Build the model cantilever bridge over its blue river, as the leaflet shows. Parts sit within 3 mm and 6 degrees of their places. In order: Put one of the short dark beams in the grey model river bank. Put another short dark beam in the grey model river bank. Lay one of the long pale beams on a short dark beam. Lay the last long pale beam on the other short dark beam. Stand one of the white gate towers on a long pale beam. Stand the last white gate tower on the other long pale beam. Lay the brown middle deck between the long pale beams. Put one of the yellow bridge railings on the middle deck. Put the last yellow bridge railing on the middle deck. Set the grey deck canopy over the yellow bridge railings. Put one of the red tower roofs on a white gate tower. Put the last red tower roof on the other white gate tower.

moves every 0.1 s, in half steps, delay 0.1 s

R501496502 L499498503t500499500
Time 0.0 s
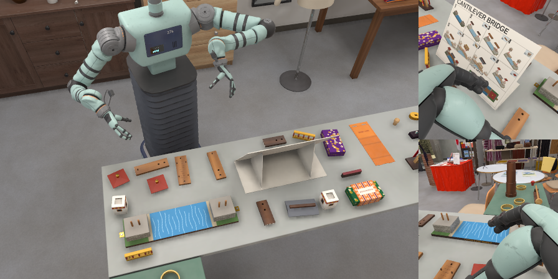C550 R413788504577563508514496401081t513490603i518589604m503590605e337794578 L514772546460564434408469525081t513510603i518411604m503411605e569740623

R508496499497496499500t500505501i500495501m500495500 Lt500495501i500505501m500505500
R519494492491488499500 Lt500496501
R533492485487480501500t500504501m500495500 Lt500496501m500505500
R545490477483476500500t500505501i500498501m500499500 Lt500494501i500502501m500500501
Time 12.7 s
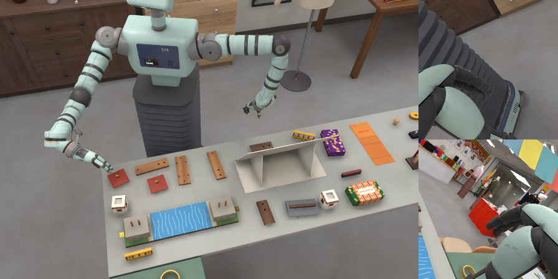C550 R399776444550586488572451451076t513495604i518584606m503584605e360766528 L559846582519598500578485440061t513498604i518424606m504423605e578729574

L477518561488468492500
L481516560490468491500
L485516558491468489500
L490516560493468488500
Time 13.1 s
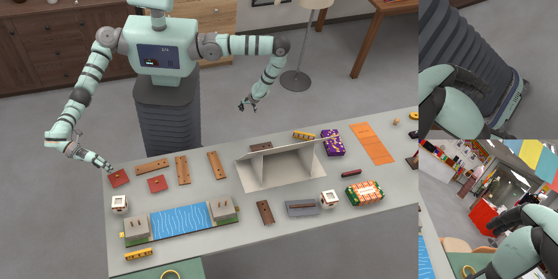C550 R399775444550586488572451451076t513495604i518584606m503584605e360766528 L556851595527596499589475462061t513498604i518424606m504423605e579732576

L490514560493468488500
L494514561492468486500
L496514560493470483500
L498512559497470482500
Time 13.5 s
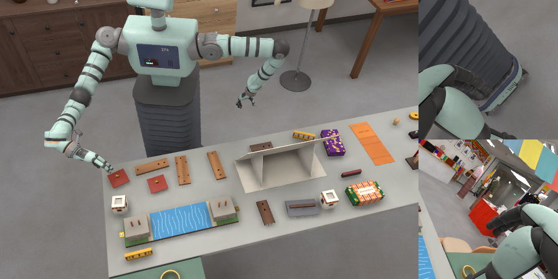C550 R399776444550586488572451451076t513495604i518584606m503584605e360765528 L555854607535594501592465483061t513498604i518424606m504423605e579737579

L500512558498470484500
L503514559500470483500
L503516559501470480500
L503518555501472482500
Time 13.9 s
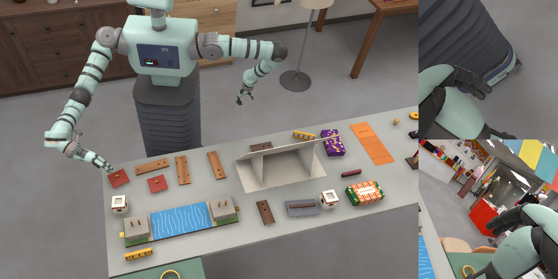C550 R399775444550586488572451451076t513495604i518584606m503584605e360765528 L556858620546588509588453505061t513498604i518424606m504423605e579745583

L503522549502476484500
L502528536502484488500
L501530523501490493500
L500518511
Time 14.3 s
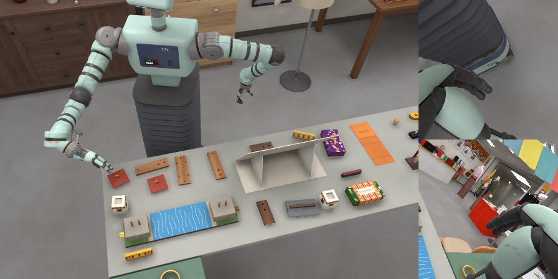C550 R399776444550586488572451451076t513495604i518584606m503584605e360765528 L557864630553583519581444519061t513498604i518424606m504423605e578756589

L500504504
hold
hold
hold
B501501495
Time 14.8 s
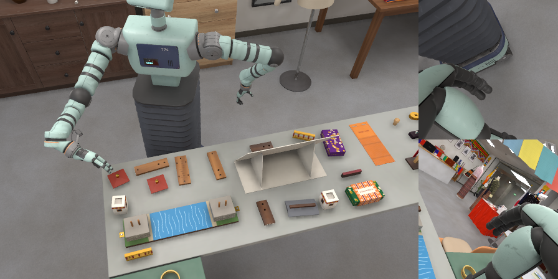C550 R399776444550586488572451451076t513495604i518584606m503584605e360765528 L557865630553582519580444519061t513498604i518424606m504423605e577757589

B503502490
B503501491
hold
B500500499
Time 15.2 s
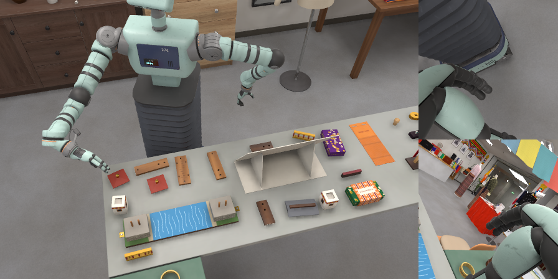C550 R396776444550586487571451450076t513495604i518584606m503584605e359765529 L558865626554582518581444517061t513498604i518424606m504423605e578757585

L497498503499500498500 B501501498
B501501496
B501501494
B502501492
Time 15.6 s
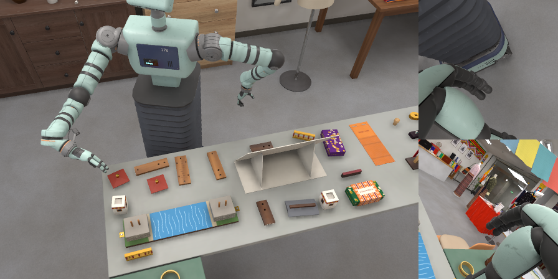C550 R395775444550586487571451449076t513495604i518584606m503584605e359765530 L558865625554582517581443516061t513498604i518424606m504423605e578757584

B503501491
B503502490
B503502489
B504502488
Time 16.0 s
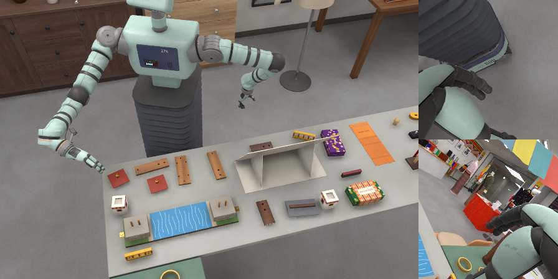C550 R391776444549586486569451447076t513495604i518584606m503584605e357765531 L559865620555582516581443514061t513498604i518424606m504423605e578757579

B504502487
B504502486
B504502485
L499496503 B505503484
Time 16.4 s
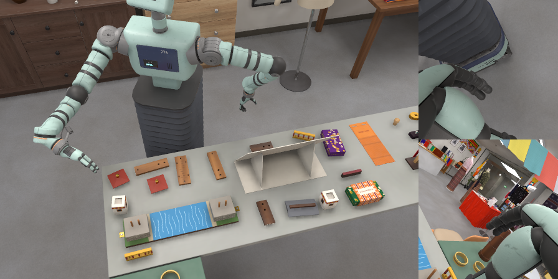C550 R386776445549586483567451444076t513495604i518584606m503584605e356765532 L561865614556582513582443510061t513498604i518424606m504423605e578757572

B505503483
B505503483
B505503483
B505503483
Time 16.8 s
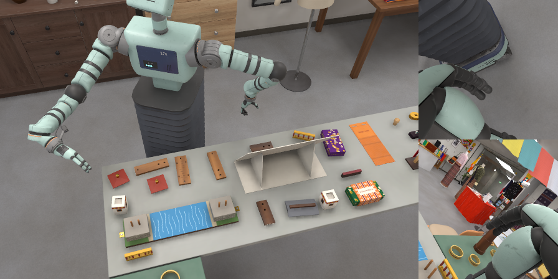C550 R379776445548586481564451441076t513495604i518584606m503584605e353765535 L563865606556582511582443506061t513498604i518424606m504423605e577757563

B505502483
B505502483
B505503483
B505503483
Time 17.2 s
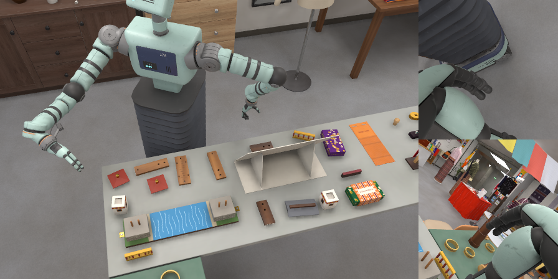C550 R371776447547586478560451437076t513495604i518584606m503584605e350765538 L564865596557582507582443501061t513498604i518424606m504423605e576757552

B504503484
B504502484
B504502485
B504502486
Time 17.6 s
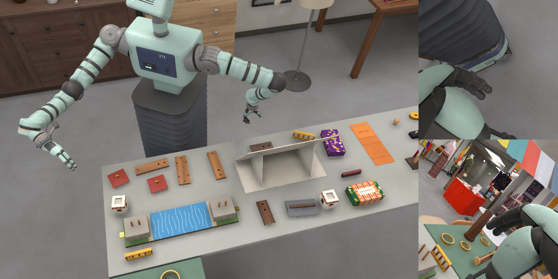C550 R364775449545586476557451434076t513495604i518584606m503584605e348765541 L565865588557582504582443497061t513498604i518424606m504423605e574757543

B504502487
B504502488
B503502489
B503502490
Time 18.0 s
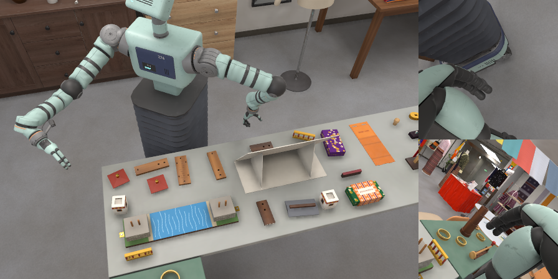C550 R360776450545586474555451432076t513495604i518584606m503584605e347765542 L565865582557582502582443494061t513498604i518424606m504423605e573757538

B502501492
B502501493
B502501494
B501501496
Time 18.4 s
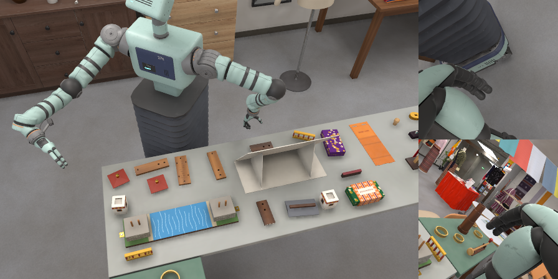C550 R357775451544586473553451431076t513495604i518584606m503584605e346765544 L565865578557582501582443492061t513498604i518424606m504423605e572757534

B500500498
hold
hold
hold
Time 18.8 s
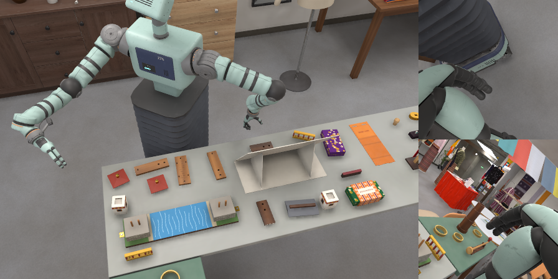C550 R356775452544586473553451431076t513495604i518584606m503584605e346765544 L565865578557582501582443492061t513498604i518424606m504423605e572757532

hold
hold
hold
hold
hold
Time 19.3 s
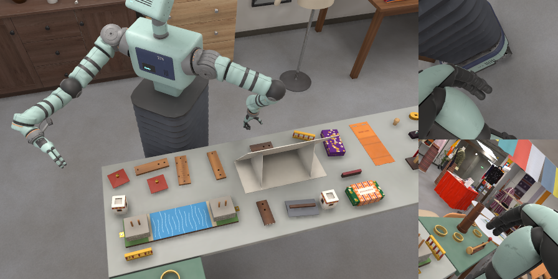C550 R356776452544586473553451431076t513495604i518584606m503584605e346765544 L565865578557582501582443492061t513498604i518424606m504423605e572757532

hold
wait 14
L503490503496492502500
L508480503494482502500
L510470504491474504500
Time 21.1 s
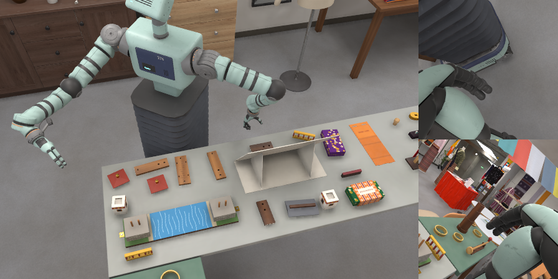C550 R356776452544586473553451431076t513495604i518584606m503584605e346765544 L566864578557582502582443497061t513498604i518424606m504423605e572755533

L510464504488470503500
L509462501486468502500
L509460496486468502500
L507460495486470502500
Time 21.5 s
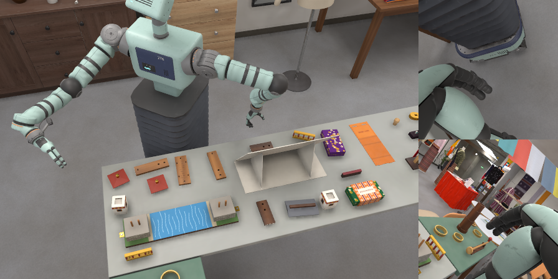C550 R356776452544586473553451431076t513495604i518584606m503584605e346765544 L568858578554584507582445518061t513498604i518424606m504423605e574750535

L506460493484470502500
L504462488482470503500
L503464486483470500500
L501464482483470500500
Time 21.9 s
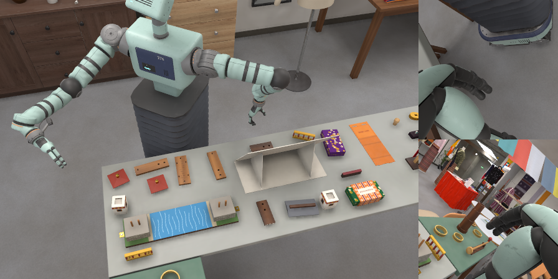C550 R356776452544586473553451431076t513495604i518584606m503584605e346765544 L569850576551586509576450542061t513498604i518424606m504423605e575743535

L500466478481470501500
L501468476481470501500
L499472472481470501500
L501474470484472502500
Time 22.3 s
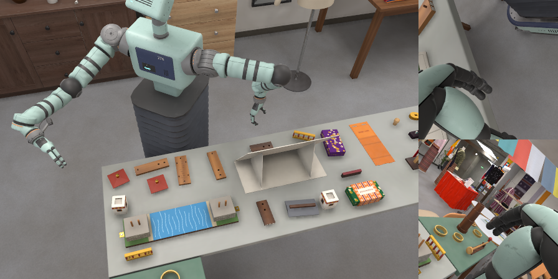C550 R356776452544586473553451431076t513495604i518584606m503584605e346765544 L569843570548587510563458565061t513498604i518424606m504423605e574738535

L500476468484472502500
L501478465483470500500
L500480463484470502500
L502482462484470502500
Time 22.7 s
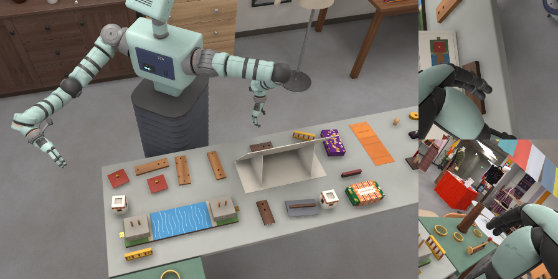C550 R356776452544586473553451431076t513495604i518584606m503584605e346765544 L569838563545589509546468582061t513498604i518424606m504423605e574734533

L501484461484470502500
L500488459484470502500
L502490458484468502500
L502494458484468502500
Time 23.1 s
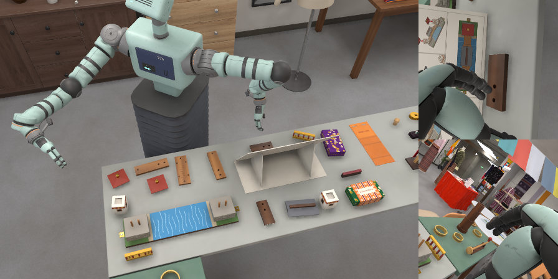C550 R356776452544586473553451431076t513495604i518584606m503584605e346765544 L569835552540591509523481595061t513498604i518424606m504423605e572730530

L502498458486470502500
L504502457486470502500
L503506455486468502500
L503516455488468503500
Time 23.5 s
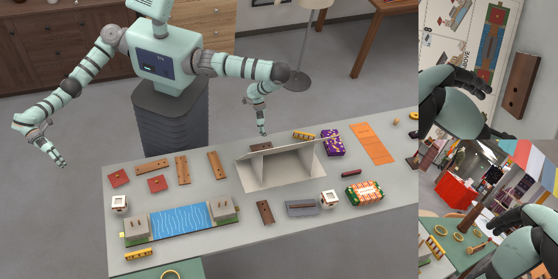C550 R356776452544586473553451431076t513495604i518584606m503584605e346765544 L570835543537593508502490599061t513498604i518424606m504423605e572730528

L504528457488470503500
L504546466489476500500
L504556477494482500500
L500546489
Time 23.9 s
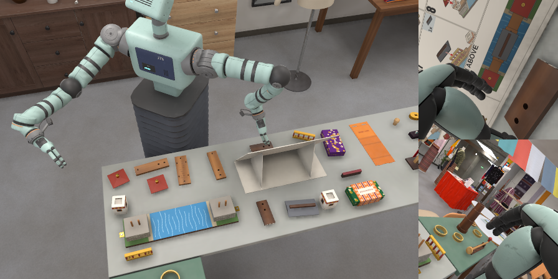C550 R356776452544586473553451431076t513495604i518584606m503584605e346765544 L571842534534594508480499598061t513498604i518424606m504423605e572735528

L497526499
L499510503
hold
hold
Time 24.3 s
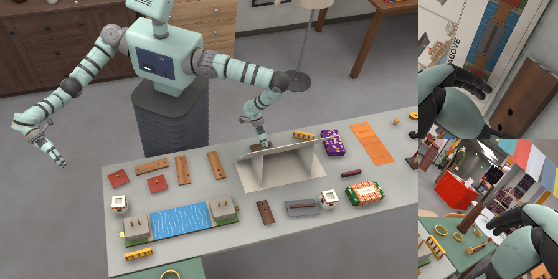C550 R356775452544586473553451431076t513495604i518584606m503584605e346765544 L571850532533594508476500597061t513498604i518424606m504423605e573742529

hold
L498510501
L500522500
L498524501
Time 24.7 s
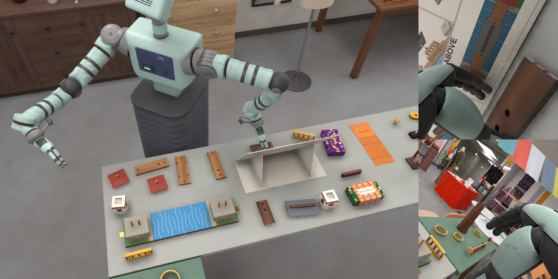C550 R356776452544586473553451431076t513495604i518584606m503584605e346765544 L571852532533594508477500597061t513498604i518424606m504423605e573743529

L499520503
L499512503
L499506503
hold
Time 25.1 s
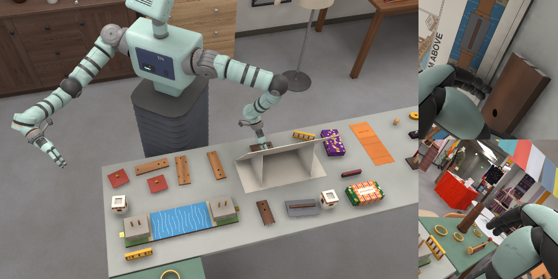C550 R356775452544586473553451431076t513495604i518584606m503584605e346765544 L571856532533594508477499597061t513498604i518424606m504423605e573747530

hold
Li501500500
hold
Lt500497500i501502500m500503500
Lt500495500i500507500m500508500
Li500510500m500507500
Lt500495500i500506500m500505500
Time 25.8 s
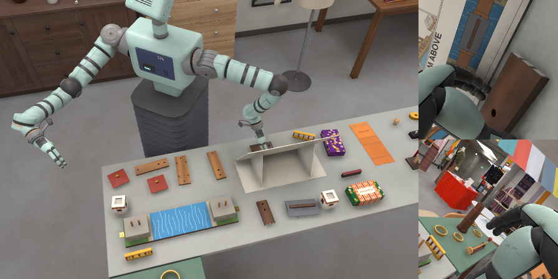C550 R356776452544586473553451431076t513495604i518584606m503584605e346765544 L571856532533594508477500597055t513495604i517426605m504428605e573748530

Lt500495500i500505500m500504500
Li500504500
Lt499500500i501500500m500501500
Lt500489499i500507499m500504499
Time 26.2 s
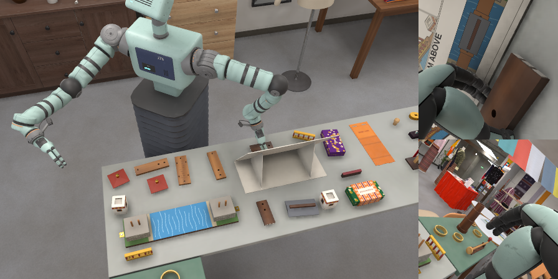C550 R356776452544586473553451431076t513495604i518584606m503584605e346765544 L571856532533594508477500597048t513491604i517430605m504431605e573748530

Lt501476496i500515498m500508498
Lt502468492i500520496m500511497
Lt502471493i500519497
Li500520496m500513497
Lt501475495i500517498m500512498
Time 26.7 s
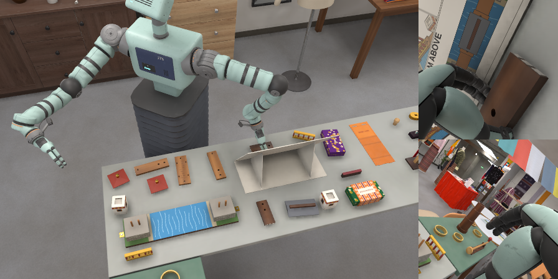C550 R356776452544586473553451431076t513495604i518584606m503584605e346765544 L571856532533594508477500597044t513488604i517432605m503432605e573748530

Lt501480496i500514498m500509498
Lt501484498i500511499m500507499
Lt500488498i500508499m500506499
Lt500491499i500506499m500505499
Lt500492500i500505500
Lt500490499i500507500
L501496502t501483498i500510499m501507499
L501480502t501477496i500514498m501509498
L496460502498500501500t501476495i500515498m500510498
